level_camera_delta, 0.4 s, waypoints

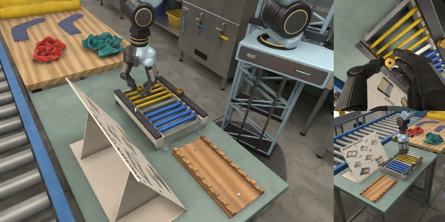R -76 531 792, -1 100 0, 99 1 -11, 25, tips 0 -24 176, 30 17 177, 0 25 179, -30 17 177. Base. Camera 1415, 3 63 77, 100 -5 0

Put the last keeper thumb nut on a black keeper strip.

R492501431500444500485t500503499i500502500m500493498r500501500 B500500500
